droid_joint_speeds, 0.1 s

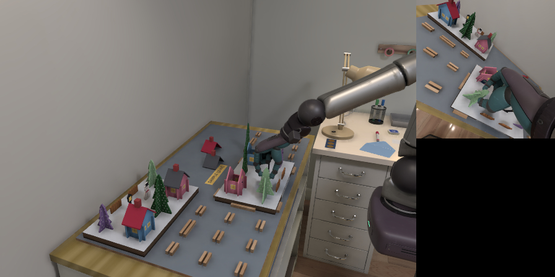R joints -71 2 -50 115 -21 30 36, 473 136 124, 0 0 -100, 100 0 0, 11, tips 16 28 125, 16 63 126, 6 45 63, -10 43 56, -22 42 51. Torso joints 542. Base. Camera 282 1044 631, 36 -85 -39, -92 -39 0

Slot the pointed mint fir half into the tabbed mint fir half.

[-0.46, 0.17, -0.53, 0.14, 0.21, -0.29, -0.11, 1.00, 0.000, 0.000, 0.000, 0.000, 0.000, 0.000, 0.000, 0.000, 0.000, 0.000, 0.000, 0.000, 0.000, 0.000, 0.000, -0.006, 0.000, 0.000, 0.00]
